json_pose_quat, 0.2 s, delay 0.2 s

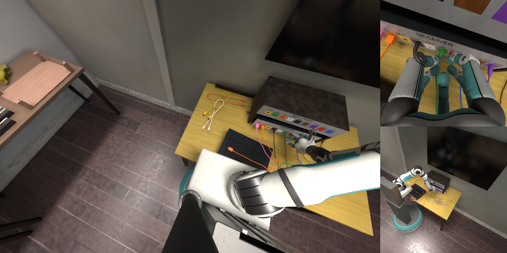R 504 -310 854, 68 18 -72, -35 -77 -53, 23, tips 0 -22 147, 21 -7 147, 10 13 147, 12 -17 93, -16 -5 146. Base. Camera -3 207 1638, 39 16 -91, 37 -93 0
{"arm": {"position": [0.504, -0.310, 0.854], "rotation": [0.199, -0.885, 0.272, -0.320], "gripper": 0.023, "thumb": [0.000, -0.022, 0.147], "index": [0.021, -0.007, 0.147], "middle": [0.010, 0.013, 0.147], "ring": [0.012, -0.017, 0.093], "little": [-0.016, -0.005, 0.146]}, "base": [0.000, 0.000, 0.000]}

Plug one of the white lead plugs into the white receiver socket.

{"arm": {"position": [0.495, -0.205, 0.869], "rotation": [0.245, -0.933, 0.039, -0.259], "gripper": 0.024, "ring": [0.012, -0.017, 0.094]}}
